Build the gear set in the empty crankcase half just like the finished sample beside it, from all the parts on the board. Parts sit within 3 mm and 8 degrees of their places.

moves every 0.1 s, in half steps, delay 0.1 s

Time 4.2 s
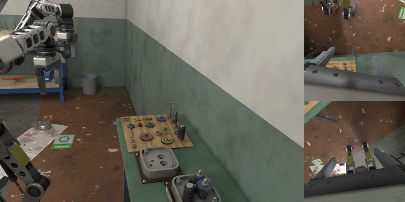C524 R409586465500600500493500400110e398543394 L405574533500600500507500600110e354523583

hold
B503500498
B513500492
B525500484
B538499476
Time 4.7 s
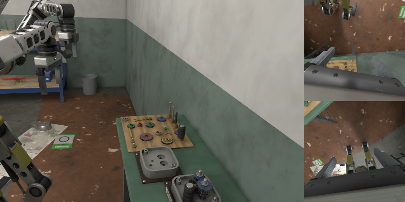C524 R411586463500600500491500400110e399543394 L409574531501600500509500600110e356523582

B548499470
B557498464
B562498461
L502500498 B565497459
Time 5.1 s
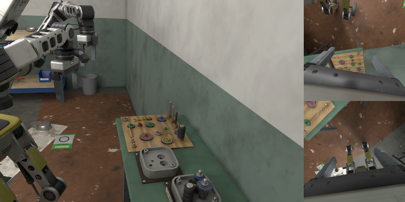C524 R432586453500600500482500402110e411543385 L436574520500600500518500598110e385523577

R500500498 B565497459
L500500498 B562498460
B557498463
B550498468
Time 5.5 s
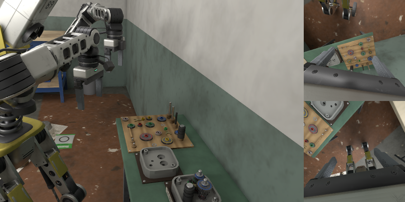C524 R456586436500600500470500405110e427543372 L468574503500600500530500596110e424523565

B541499474
B530500481
B517500489
L497498504
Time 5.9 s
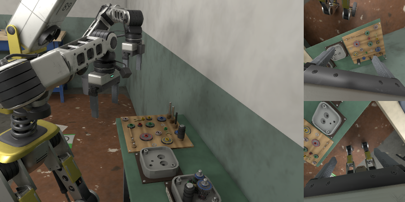C524 R468586425500600500464500407110e437543361 L485574491500600500536500593110e450523555

hold
hold
hold
hold
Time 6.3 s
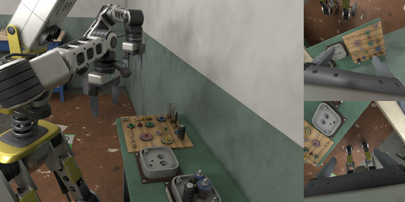C524 R469586425500600500463500407110e437543361 L486574491500600500537500593110e451523554

hold
R500500502
hold
hold
hold
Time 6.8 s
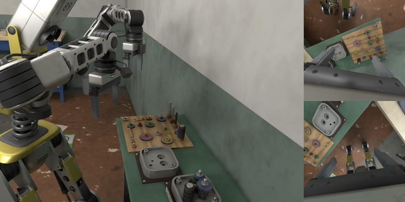C524 R469586425500600500463500407110e437543361 L486574491500600500537500593110e451523554

E501500
E514509
E540525
E566541
E578548
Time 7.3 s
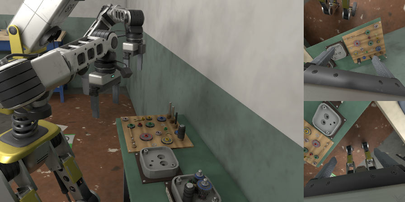C524 R469586425500600500463500407110e437543361 L486574491500600500537500593110e451523554

E567541
hold
hold
hold
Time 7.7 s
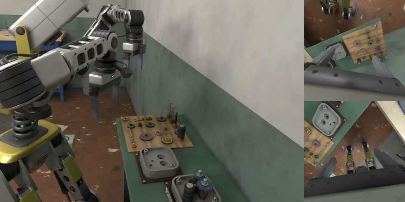C524 R469586425500600500463500407110e437543361 L486574491500600500537500593110e451523554

hold
hold
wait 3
L501500502500496500500
L506498508498492500500
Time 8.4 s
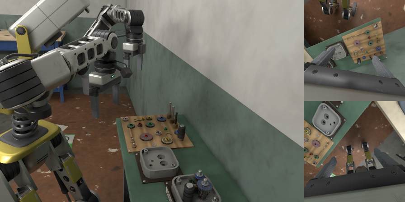C524 R469586425500600500463500407110e437543361 L486574491500600500536500593110e451523554

L509498514494484499500
L513498522492478498500
L516498528492472498500e484516523
L519498533490466500500e480518526
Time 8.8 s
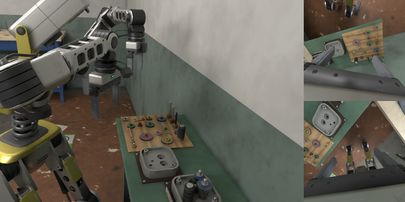C524 R469586425500600500463500407110e437543361 L488574494501600496524504597110e450525557

L520502538487460501500e481528530
L522506540485454503500e482538533
L523510542485452503500e482542535
L523514542484450507500
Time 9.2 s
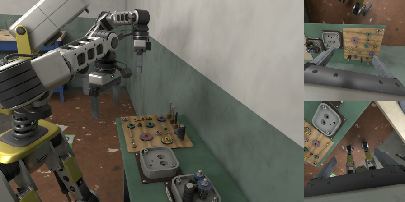C524 R469586425500600500463500407110e437543361 L492574501503599488498512599110e446531563

L522520540481446510500
L522526536481446512500
L524532530480446514500
L522540521479448518500e505570522
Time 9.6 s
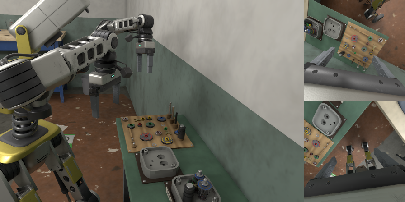C524 R469586425500600500463500407110e437543361 L497579510503596474455525586110e444543571

L522546511480450522500e514576518
L523550499482454525500e522574509
L522550485485456527500e531566501
L521550472489460528500e543564493
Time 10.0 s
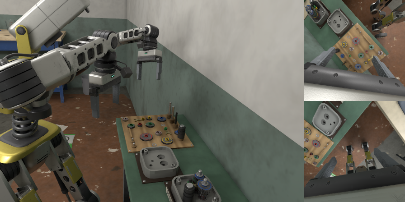C524 R469586425500600500463500407110e437543361 L502589512499592460424525560110e446558574

L522550460493464529500e549562485
Re500498502 L520548449495466530500e552554477
L519544443500470529500e558540472
L517536436506472526500e562528465
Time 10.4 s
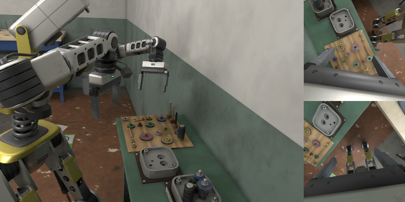C524 R469586425500600500463500407110e437542361 L507599503491589454407509536110e456571571

L515532434511476523500e560518461
L513526435516478518500e559510456
L512520439519478515500e556496455
L511516443522478511500e552486454
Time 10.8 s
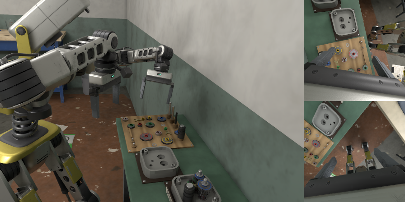C524 R469586425500600500463500407110e437542361 L510605491484590459403493521110e469576562

L512512449523480505500e548480454
L512510456524480502500e543474455
Re500500500 L512506464525480500500e537468455
L515502471524480495500e530464458
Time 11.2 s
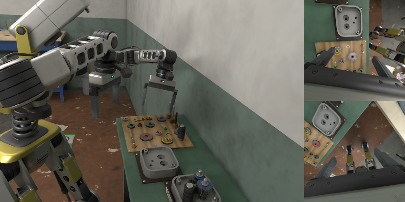C524 R469586425500600500463500407110e437542361 L512608479485595473401485504110e480571552

L516498477524480493500e526466461
L514496483523482491500e521466464
L513496489518484492500e515466469
L514494493516486491500e510468476
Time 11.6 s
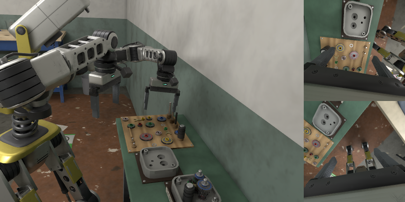C524 R469586425500600500463500407110e437542361 L516608474493599490401491486110e486564544

L513494495512488491500e507472479
L509494496510490492500e503478486
L506496499508492494500e503484488
L504498499505496497500
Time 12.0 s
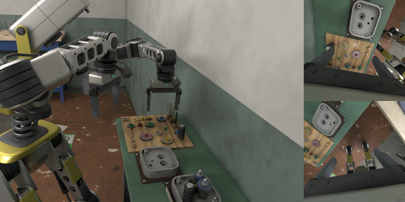C524 R469586425500600500463500407110e437542361 L518607473499600498403499477110e487558539

L502498500
hold
L500500500
hold
L500502500
R488500497 L490516500
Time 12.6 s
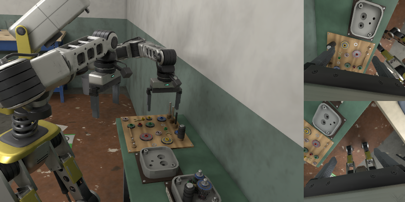C524 R469586425500600500463500407110e437542361 L518606473500600500403500476110e488557538

R474500496 L475534500
R454500493 L458560503
R438500492 L446580502500500500460
R443500491 L434596501500502500460
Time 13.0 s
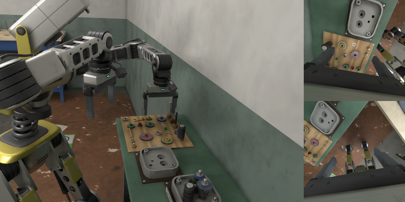C524 R464586424500600500463500407110e435542358 L514613473500600500403500476110e487560540

R457500492 L428602502500502500460
R476500497 L427600504500500500460e495530511
Re497496497 L430590502500500500460
L444572501500502500479e502526499
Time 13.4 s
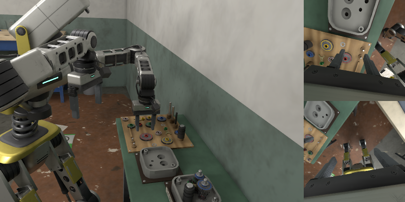C524 R454586422500600500463500407110e432542355 L499635474500600500403500477041e486567543

L459554499
L477532501
hold
L500500500
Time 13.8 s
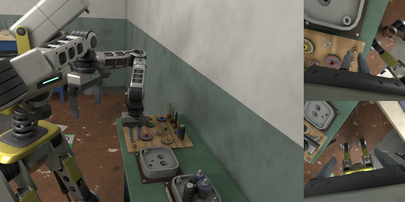C524 R454586422500600500463500407110e432542355 L490647474500600500403500478020e486572543

hold
hold
hold
L500514500
L500528500
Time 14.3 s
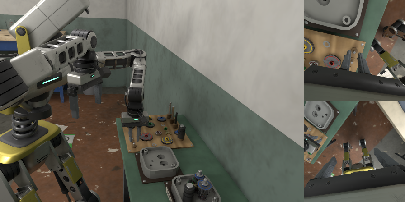C524 R454586423500600500463500407110e432542355 L490647474500600500403500478020e486572543

L500530500
L500520500
L500510500
hold
